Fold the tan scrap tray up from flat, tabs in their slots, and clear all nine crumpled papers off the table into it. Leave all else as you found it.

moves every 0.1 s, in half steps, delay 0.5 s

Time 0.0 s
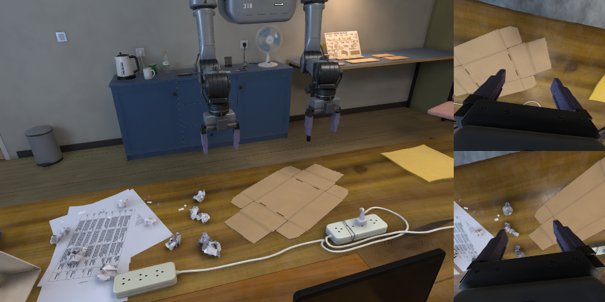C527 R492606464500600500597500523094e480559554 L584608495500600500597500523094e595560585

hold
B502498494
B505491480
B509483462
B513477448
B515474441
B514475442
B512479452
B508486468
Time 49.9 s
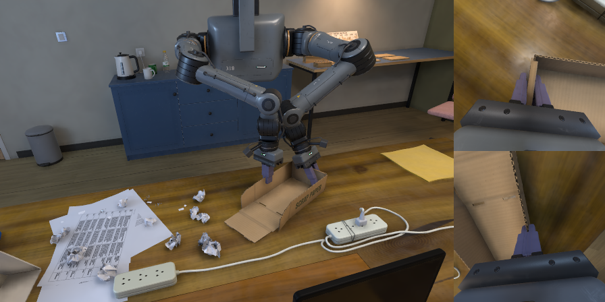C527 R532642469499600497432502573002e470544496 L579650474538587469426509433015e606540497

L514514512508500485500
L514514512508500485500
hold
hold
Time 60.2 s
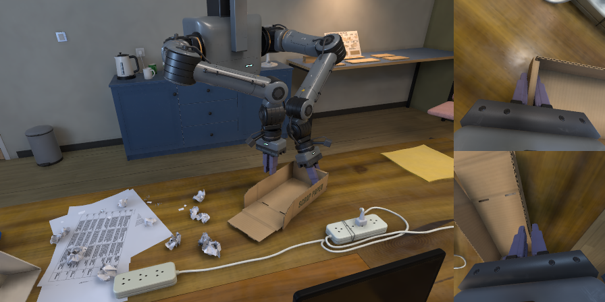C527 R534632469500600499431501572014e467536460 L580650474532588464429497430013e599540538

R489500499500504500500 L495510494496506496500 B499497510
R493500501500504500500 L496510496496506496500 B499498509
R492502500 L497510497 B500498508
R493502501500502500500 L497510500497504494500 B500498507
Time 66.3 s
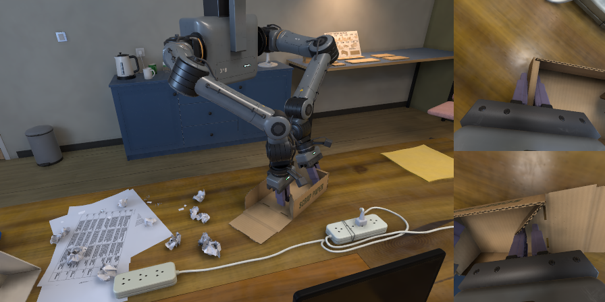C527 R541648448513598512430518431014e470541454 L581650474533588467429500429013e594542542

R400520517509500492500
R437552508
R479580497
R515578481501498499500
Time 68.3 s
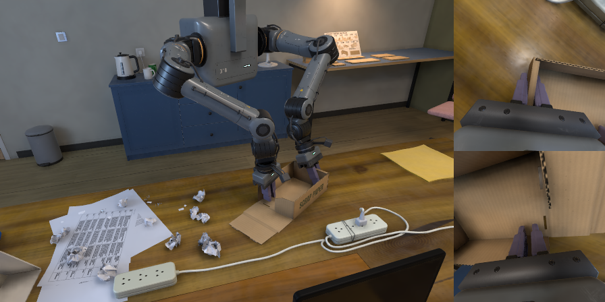C527 R532652458513598512430518431014e462542453 L581650474533588467429500429013e594542542

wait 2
R522498483500500500486
R546488464
R543460458504500496500
R520432463509500492500
R495412470512500489500
R480408475514500485500e439454495
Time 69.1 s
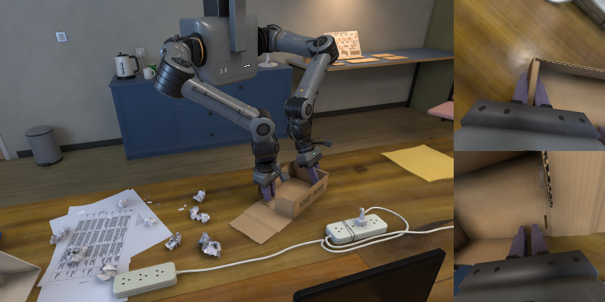C527 R533652458513598512430518431014e462542453 L581650474533588467429500429013e594542542

R457438461514500485500 L500508503
R438476443513500488500 L500502503500500500500
R427498434513500488500 L501502501494500505500
R427504431512500489500 L503500503491500511500
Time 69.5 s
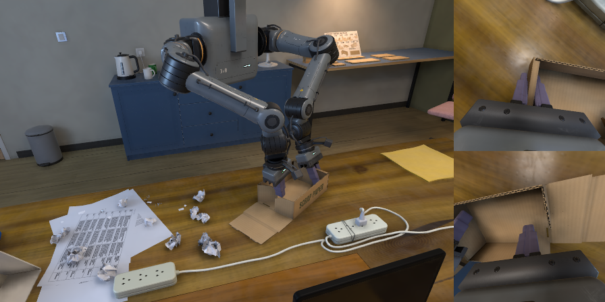C527 R540641449517597516431523431000e466539453 L581650474533588467429500429013e594542542

R429508430512500489500 L504500504488500514500
R429510430512500489500 L503500503487500512500
R427512428511500488500 L501500501488500511500
R429514430511500488500 L500500500492500510500
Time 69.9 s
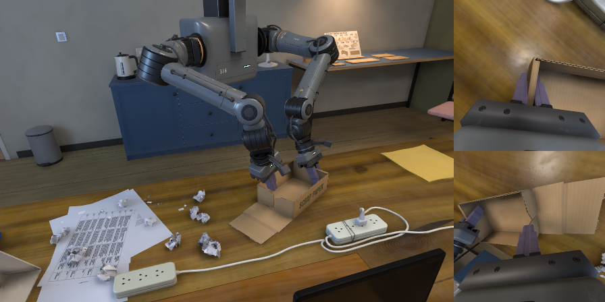C527 R532630441525594525434535434000e452533453 L581650474533588467429500429013e594542542

R440526439510500491500
R457542455509500492500
R491558490
R519568521501500499500
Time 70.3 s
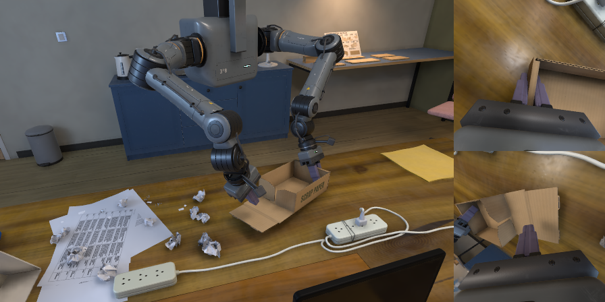C527 R514631423534587534438548438000e445535453 L581650475525587458430487430013e601541547

R532568533
R530558530 L500502500501500499500
R520532519 L499502499506500492500
R511510509 L497502497512500486500
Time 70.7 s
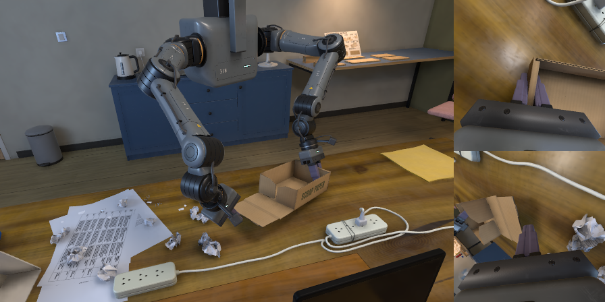C527 R502638412540582540442557442000e451542453 L581650475523587456430483430013e604541549

R505500503 L496504496515500484500
R507496507 L496508498514500485500
R513478515 L500512503511500488500
R520458519 L504516504508500490500
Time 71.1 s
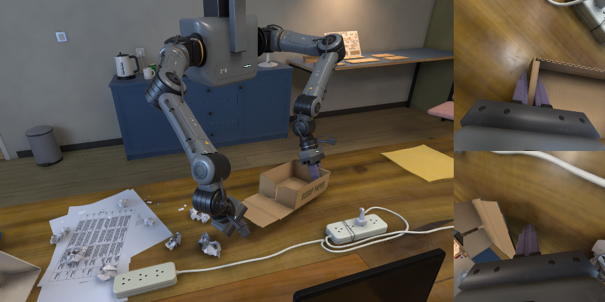C527 R509651418541582541442558442000e454551454 L581650475524587457430485430013e603541549

R527446527 L505518506
R532442533
R538444539
R542452543
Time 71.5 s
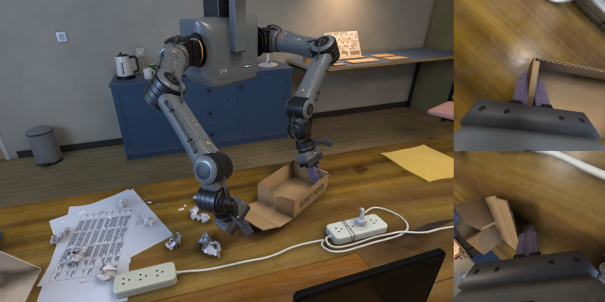C527 R510651420541582541442557442000e454552454 L581650475533588467429500429013e595542543

R544460546
R547466549
R548478551e503488500
R544488546
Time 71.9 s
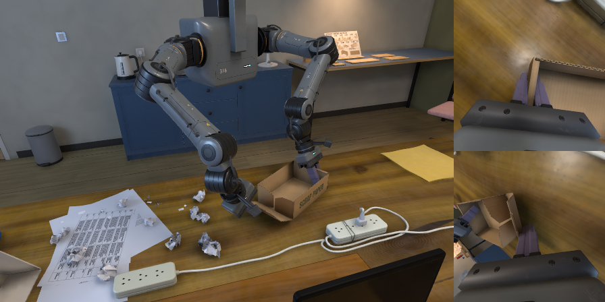C527 R517639425541582540442557442000e448544453 L581650475534588468429502430013e594542542

R525496528
R508500512
hold
hold
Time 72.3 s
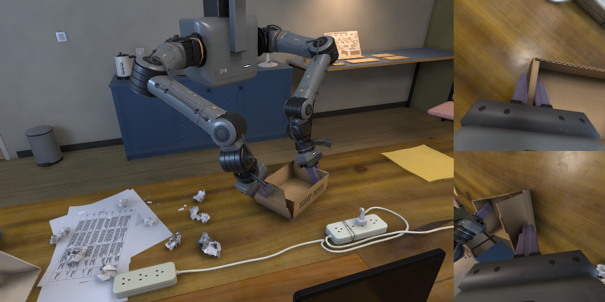C527 R527630435541582540442557442000e445541453 L581650475534588468429502430013e594542542

hold
hold
hold
hold
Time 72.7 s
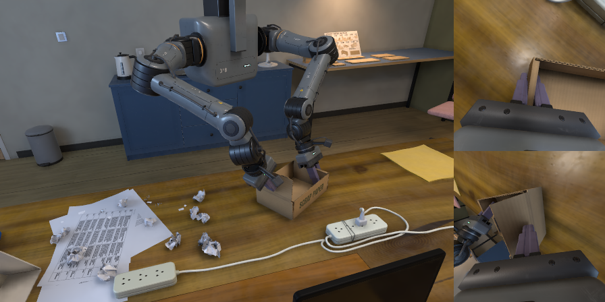C527 R531629440541582540442557442000e446540453 L581650475534588468429502430013e593542542

R501504504500500500540
R503508506500500500540
R503508506500500500540
R504510507500500500540
R511518512500500500540
R516526518
R526524525499500501500
R528520528494502503500
R527518518483504502500
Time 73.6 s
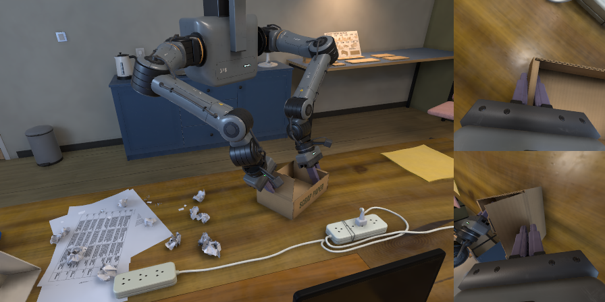C527 R532630441541582540442557442007e446540453 L581650475534588468429502430013e593542542

R521518505471508504500
R517516495466512507500
R515516492463512507500
R513516491463510504500
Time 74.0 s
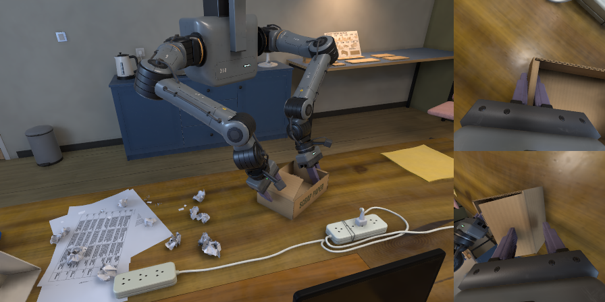C527 R534635443540583539441556442054e448543453 L581650475534588468429502430013e593542542

R513518491463508504500
R512518489463506504500
R512518489463506504500
R511520488462506502500
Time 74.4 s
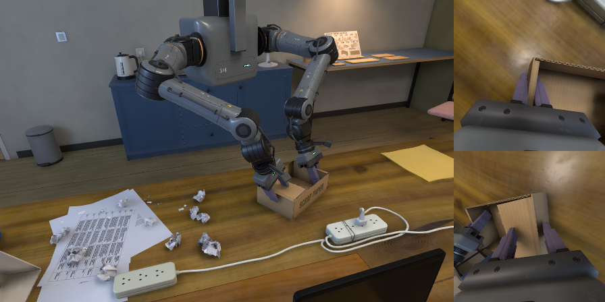C527 R540638445539589521436543436055e448543453 L581650475534588468429502430013e593542542

R509522486463504501500e528510501
R501524483470502503500e523510501
R494524478479500500500e510512502
R487526477489500499500
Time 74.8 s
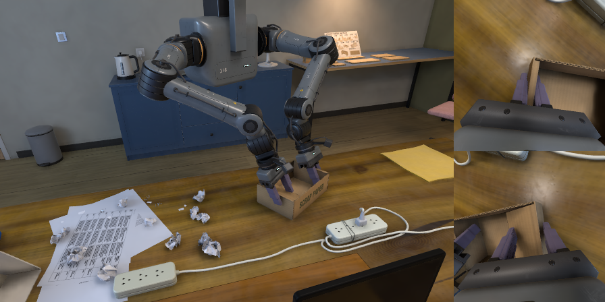C527 R543642443537593493431522431055e450543453 L581650475534588468429502430013e593542542

R485526481
R491528490
R495530497
R495530497
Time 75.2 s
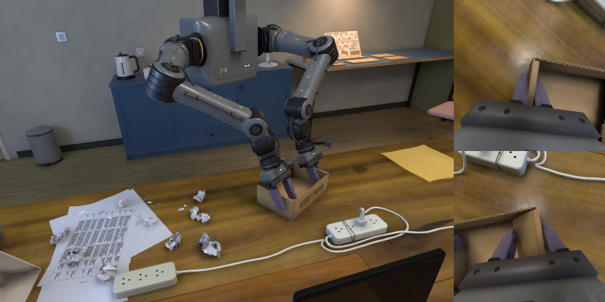C527 R545646440535588469429504430055e455545453 L581650475534588468429502430013e593542542

hold
hold
hold
R499514496495500494460
